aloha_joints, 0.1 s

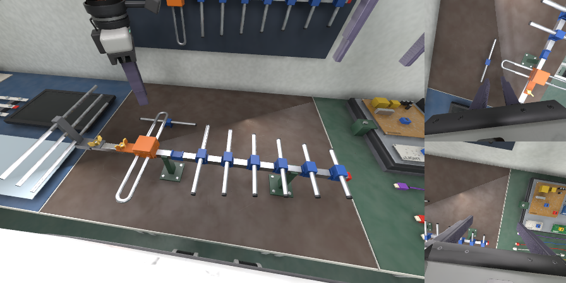R joints 120 32 -100 57 -72 109 -154, 550 -285 273, 0 0 -100, 0 -100 0, 128. L joints 114 45 -102 90 107 -96 -18, 490 253 161, -1 0 -100, -88 -47 0, 33. Torso joints 271. Base. Head 8 52. Camera 145 10 433, 61 9 -78, 14 -99 0
[1.985, 0.789, -1.774, 1.575, 1.864, -1.669, -0.315, 0.26, 2.091, 0.564, -1.737, 1.000, -1.261, 1.902, -2.690, 1.00, 0.271, 0.000, 0.000, 0.000, 0.138, 0.902]

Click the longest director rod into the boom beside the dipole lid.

[1.918, 0.708, -1.763, 1.482, 1.825, -1.629, -0.495, 0.26, 2.090, 0.563, -1.737, 0.999, -1.260, 1.903, -2.690, 1.00, 0.271, 0.000, 0.000, 0.000, 0.139, 0.902]
